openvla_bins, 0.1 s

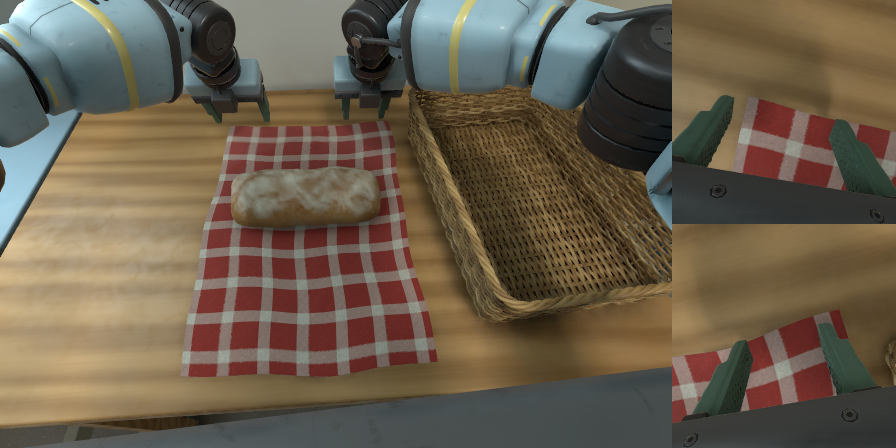R 52 -214 628, 0 24 97, 100 -3 1, 56. L -177 -206 624, -1 23 97, 100 -3 1, 80. Base. Camera 440, 0 -56 -83

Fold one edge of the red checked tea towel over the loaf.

127 131 130 128 128 128 129 128 131 131 128 128 128 93 128 128 128
